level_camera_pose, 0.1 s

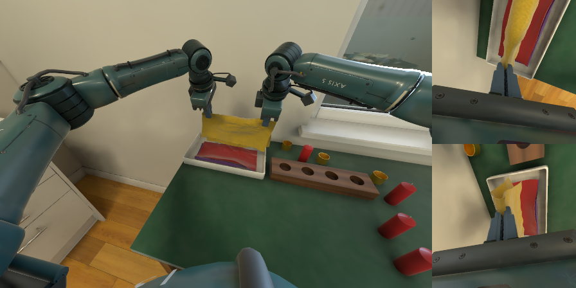R 167 266 451, 9 93 35, -25 36 -90, 2. L -26 265 507, 11 93 34, -25 36 -90, 2. Base. Camera 482, 0 62 78, 100 0 0
R542566363509593535475536410002 L493566377511593534475536410002 B500500500

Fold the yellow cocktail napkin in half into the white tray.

R538567370510592539476540412005 L490567384511592538475540412006
